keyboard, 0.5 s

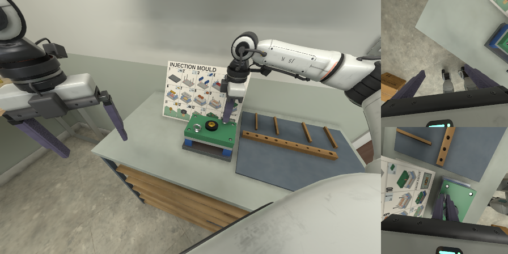R 148 346 404, 0 100 0, -15 0 -99, 7. L -250 265 209, 0 100 0, 92 0 40, 128. Base. Camera 489, 0 70 71, 100 0 0

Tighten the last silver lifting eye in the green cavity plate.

R> e3 z39
